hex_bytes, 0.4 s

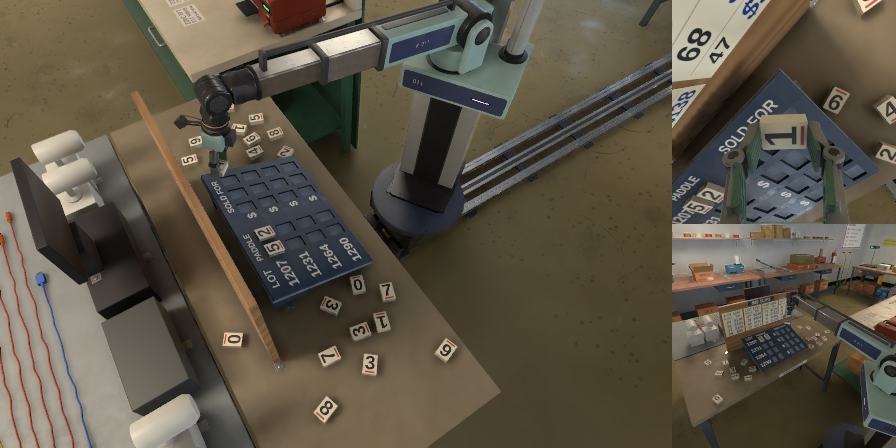R -320 929 767, -15 99 -9, 18 11 98, 46. Base. Camera 1100, 0 85 53, 100 0 0

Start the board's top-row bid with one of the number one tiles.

4696608A98F7877E59A04800800800
